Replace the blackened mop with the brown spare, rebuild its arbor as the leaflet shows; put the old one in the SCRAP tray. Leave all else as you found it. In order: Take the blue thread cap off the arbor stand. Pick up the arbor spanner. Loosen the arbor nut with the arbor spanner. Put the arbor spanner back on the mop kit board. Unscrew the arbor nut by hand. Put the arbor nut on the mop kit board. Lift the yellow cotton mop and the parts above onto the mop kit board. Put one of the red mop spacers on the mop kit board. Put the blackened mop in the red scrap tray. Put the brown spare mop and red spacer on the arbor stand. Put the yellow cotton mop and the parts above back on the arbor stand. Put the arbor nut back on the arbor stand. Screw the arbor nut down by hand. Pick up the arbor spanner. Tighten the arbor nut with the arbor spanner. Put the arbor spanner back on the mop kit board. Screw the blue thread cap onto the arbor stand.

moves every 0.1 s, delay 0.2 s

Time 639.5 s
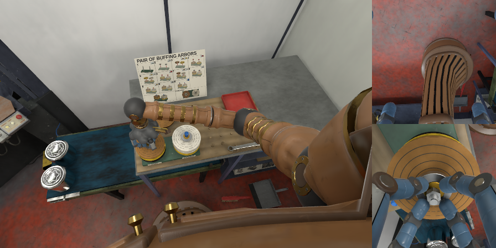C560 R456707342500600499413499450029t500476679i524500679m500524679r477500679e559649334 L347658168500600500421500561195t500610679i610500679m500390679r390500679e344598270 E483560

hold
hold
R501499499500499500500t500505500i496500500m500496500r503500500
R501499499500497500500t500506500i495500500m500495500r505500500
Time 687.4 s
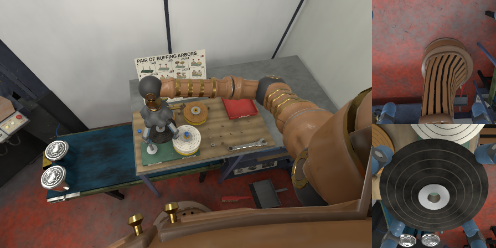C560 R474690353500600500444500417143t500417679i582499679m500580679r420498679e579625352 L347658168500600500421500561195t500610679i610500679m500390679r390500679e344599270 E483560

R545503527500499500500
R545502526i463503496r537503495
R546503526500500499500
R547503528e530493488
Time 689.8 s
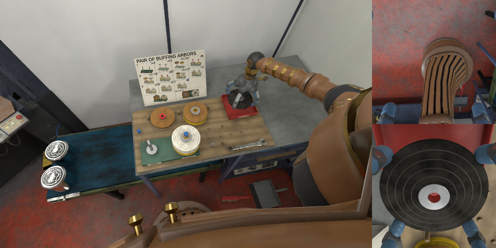C561 R585724422499600499445499416143t500418679i582499679m500580679r420499679e624615333 L347658168500600500421500561195t500610679i610500679m500390679r390500679e343599270 E483560

R500503498
hold
hold
hold
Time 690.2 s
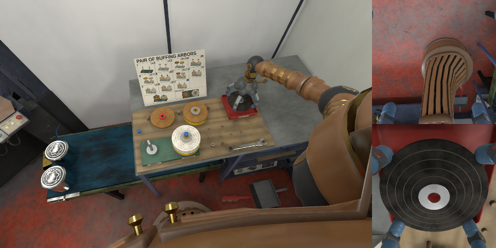C561 R586729422500600500445500416143t500418679i582499679m500580679r420499679e622617333 L347658168500600500421500561195t500610679i610500679m500390679r390500679e343599270 E483560

R500499499500499500500
R500500499
R500505499
R500511499
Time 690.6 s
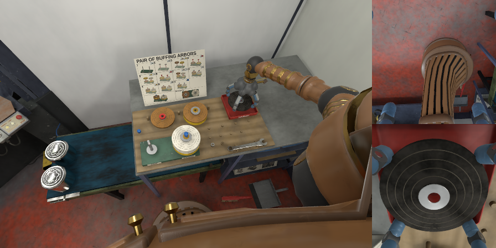C561 R586729422500600500446500416143t500418679i582499679m500580679r420499679e622617333 L347658168500600500421500561195t500610679i610500679m500390679r390500679e343599270 E483560

R500517498
R500520498
R499517499
R500510499i463505496r537503495
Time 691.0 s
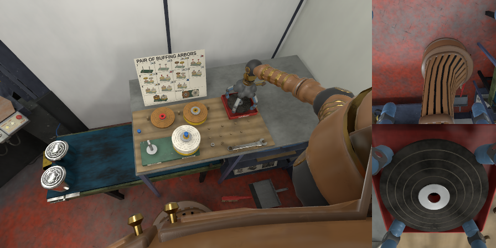C560 R586735422500600499446500416143t500418679i582499679m500580679r420499679e620619334 L347658168500600500421500561195t500610679i610500679m500390679r390500679e343599270 E483560

R500504499
hold
hold
hold
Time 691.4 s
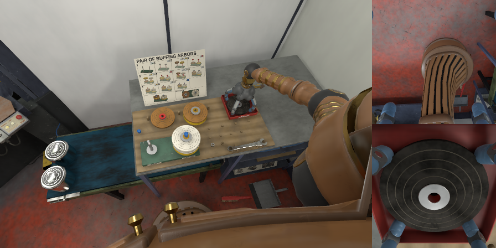C560 R586739422500600500446500416143t500418679i582499679m500580679r420499679e617622334 L347658168500600500421500561195t500610679i610500679m500390679r390500679e343599270 E483560

hold
Rt500510500i481502500m500481499r519502499
Rt500499500i499500500m500500501r500500501
R501499499i501500500m500501500r499500500
R501497499t500499500i501500500m500501500r499500500
R500491499t500498500i502500500m500501500r499500500
R500481499t500497500i502500500m500502500r498500500
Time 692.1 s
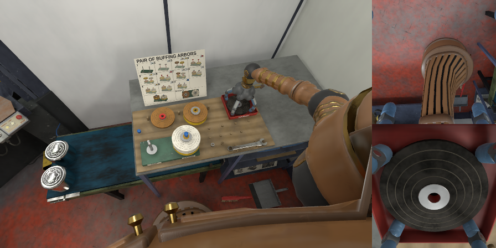C560 R586739422500600500446500416147t500416679i584499679m500582679r418499679e617622334 L347658168500600500421500561195t500610679i610500679m500390679r390500679e343599270 E483560

R500468499t500492500i509501500m500509500r491501500
R498461498t500492500m500510500r490501500
R487465496i506501500
R475474494
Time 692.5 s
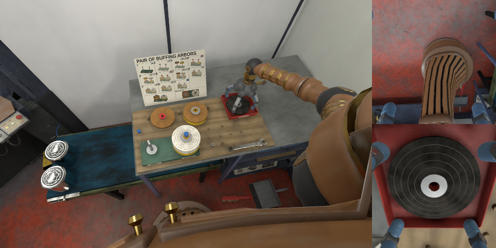C561 R586729422500600500446500416158t500410679i590499679m500587679r413499679e621618333 L347658168500600500421500561195t500610679i610500679m500390679r390500679e343599270 E483560

R461484492t500500499e492501507
R451492491
R447497489
R447498488
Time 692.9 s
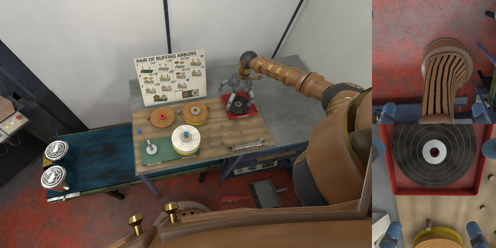C560 R572719420500600500446500416166t500407679i593500679m500593679r408500679e623614334 L347658168500600500421500561195t500610679i610500679m500390679r390500679e343599270 E483560

R447499488
R447499488500500501500
R448500488
R448500488
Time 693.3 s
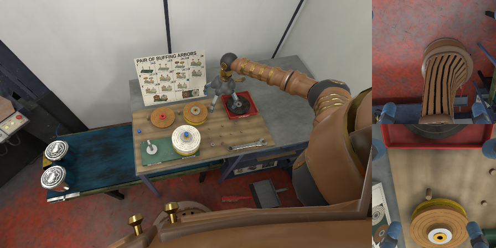C561 R546719415500600500446500416166t500407679i593500679m500593679r407500679e613617341 L347658168500600500421500561195t500610679i610500679m500390679r390500679e343599270 E483560

R447499489
R447499489
R448500489
R448500489
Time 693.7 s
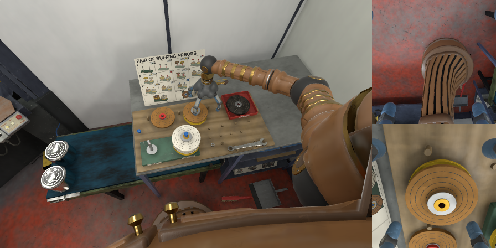C560 R525719411500600500446500416166t500407679i593500679m500593679r407500679e604619346 L347658168500600500421500561195t500610679i610500679m500390679r390500679e344599270 E483560

R448499489
R449499489
R449499489
R448499488
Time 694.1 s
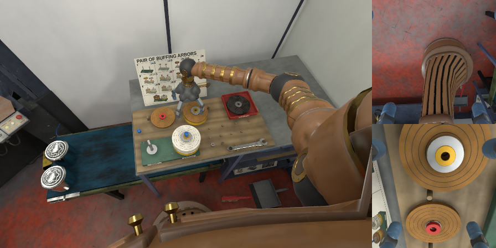C561 R501719406500600500446500416166t500407679i593500679m500593679r407500679e589621352 L347658168500600500421500561195t500610679i610500679m500390679r390500679e344599270 E483560

R448499488
R450499489e456504504
R458500491
R468503493
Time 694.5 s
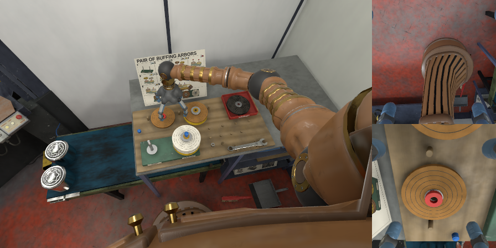C561 R478719401500600500446500416166t500407679i593500679m500593679r407500679e571621356 L347658168500600500421500561195t500610679i610500679m500390679r390500679e344599270 E483560

R483512496
R495521498
R501522499
R502517499
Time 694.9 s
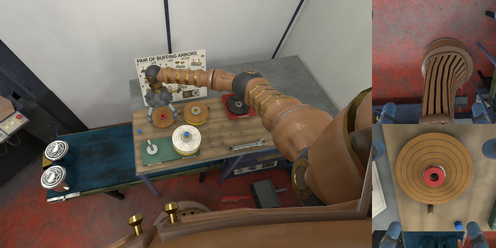C560 R466723399500600499446500416166t500407679i593500679m500593679r407500679e558623356 L347658168500600500421500561195t500610679i610500679m500390679r390500679e344599270 E483560

R502510499
R501504499
hold
hold
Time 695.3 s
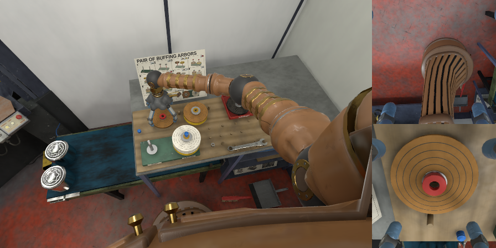C561 R466730399500600500446500416166t500407679i593500679m500593679r407500679e555626354 L347658168500600500421500561195t500610679i610500679m500390679r390500679e344598270 E483560

hold
R503509500500501500500
R504518500
R503520499
R501517499
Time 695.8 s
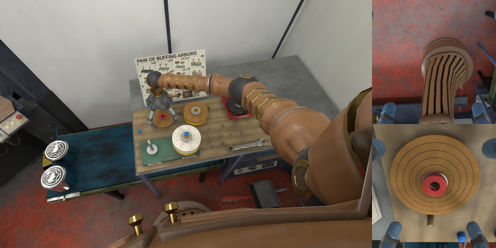C560 R466731399500600500445500416166t500407679i593500679m500593679r407500679e554626354 L347658168500600500421500561195t500610679i610500679m500390679r390500679e344599270 E483560

R501511499
R502504499
hold
hold
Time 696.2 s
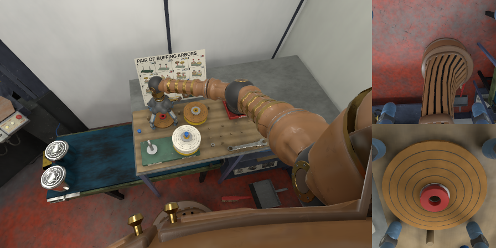C561 R466739399500600500445500417166t500407679i593500679m500593679r407500679e551629352 L347658168500600500421500561195t500610679i610500679m500390679r390500679e344599270 E483560

hold
hold
R501500499t500504501i498500500m500498500r502500500
Rt500509501i492500500m500492500r508500500
R501500499t500512500i488500500m500489500r511500500
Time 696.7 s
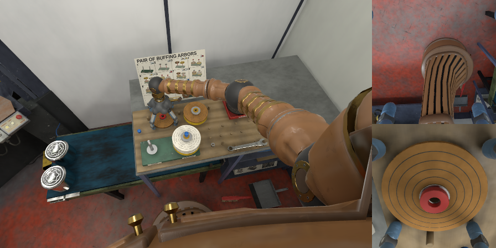C560 R466739399500600500445500417166t500407679i593500679m500593679r407500679e551629352 L347658168500600500421500561195t500610679i610500679m500390679r390500679e344599270 E483560

R501501499i488500500m500489500r511500500
Rt500505500i489500500m500489500r511500500
Rt500492500i499500500m500499500r500501500
R501501500t500501501i487500500m500487500r513500500
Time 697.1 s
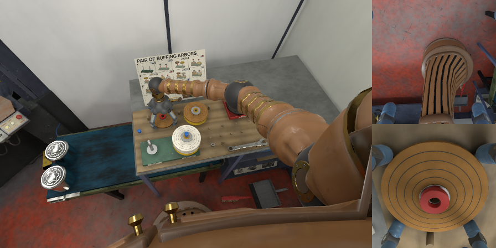C560 R466740399500600500445500417146t500418679i583500679m500583679r417500679e551629352 L347658168500600500421500561195t500610679i610500679m500390679r390500679e344598270 E483560

R502500500t500513501i473500499m500473499r527501499
R502493499t500524499i462500496m500462496r537500496
R502484500t500520499r537502496
R501470500i463502496
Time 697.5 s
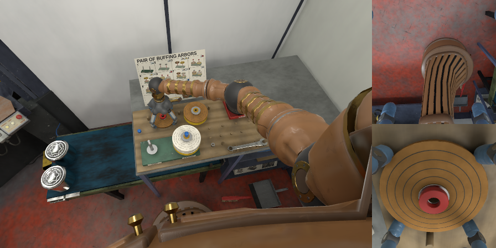C560 R467740399500600500445500417143t500417680i582499679m500580679r419498679e551629352 L347658168500600500421500561195t500610679i610500679m500390679r390500679e344598270 E483560

R501457498
R500449493
R499446488
R498447482
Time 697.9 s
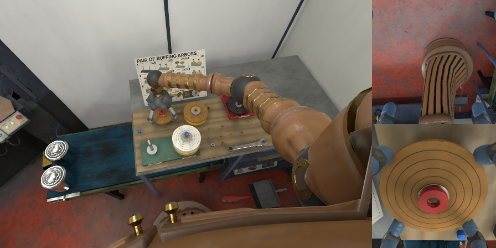C561 R466723398500600501445500417142t500418680i581499679m500580679r419498679e558623355 L347658167500600500421500561195t500610679i610500679m500390679r390500679e344598269 E483560

R497450476
R495457467
R493464459
R493473452
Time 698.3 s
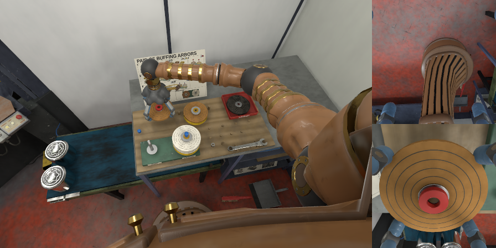C561 R464702388499600501445500417142t500418680i581499679m500580679r419498679e565617359 L347658168500600500421500561195t500610679i610500679m500390679r390500679e344599270 E483560

R492479448
R491484446
R491488446
R492491448e487511495
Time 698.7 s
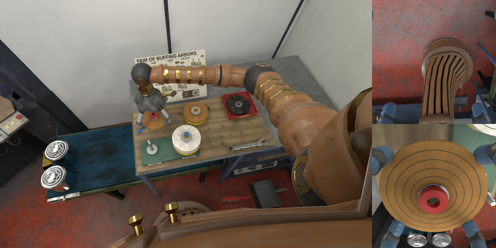C560 R461693369499600501445500417142t500418680i581499679m500580679r419498679e566617359 L347658168500600500421500561195t500610679i610500679m500390679r390500679e344599270 E483560

R493494451
R494504461
R496515474
R499518486
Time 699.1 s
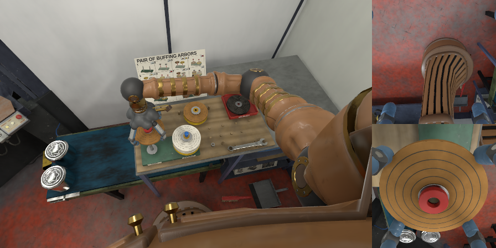C560 R457689348500600501445500417142t500418680i581499679m500580679r419498679e562621357 L347658168500600500421500561195t500610679i610500679m500390679r390500679e344598270 E483560

R501516494
R502510498
R502504499
hold
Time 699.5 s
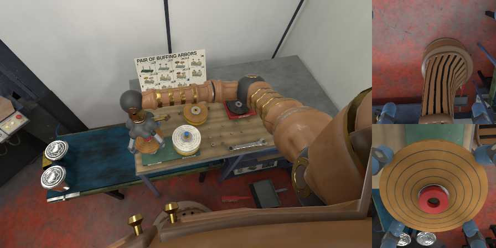C560 R456698342500600500445500417142t500418680i581499679m500580679r419498679e560626354 L347658168500600500421500561195t500610679i610500679m500390679r390500679e344598270 E483560

Rr536504496
hold
hold
R500503498
R500508497
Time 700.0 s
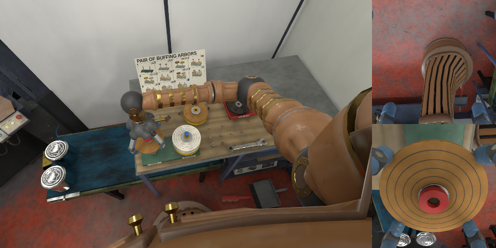C560 R456698342500600500445500417142t500418680i581499679m500580679r419499679e560626354 L347658168500600500421500561195t500610679i610500679m500390679r390500679e344598270 E483560

R500512498
R501515499
R502516499
R502515499
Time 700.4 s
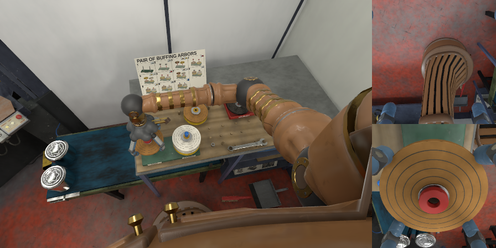C560 R455702342500600500445500416142t500418680i581499679m500580679r419499679e560627353 L347658168500600500421500561195t500610679i610500679m500390679r390500679e344598270 E483560

R501512499
R501509499
R501505499
hold
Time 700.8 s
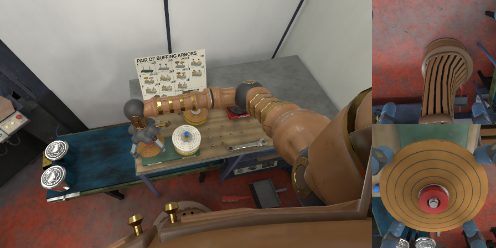C560 R456709342500600500445500417142t500418680i581499679m500580679r419499679e559630351 L347658168500600500421500561195t500610679i610500679m500390679r390500679e344598270 E483560

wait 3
R501499499
hold
hold
R501505499i463503496
R501513499
R501522498
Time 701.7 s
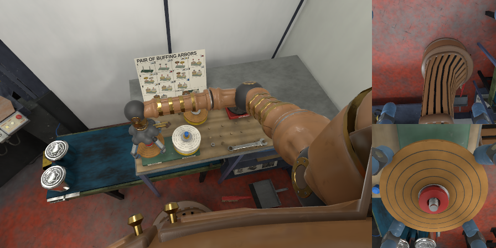C560 R455710342500600500445500417142t500418680i581499679m500580679r419499679e559630351 L347658168500600500421500561195t500610679i610500679m500390679r390500679e344598270 E483560

R501527498
R501526499
R501521499
R501515498
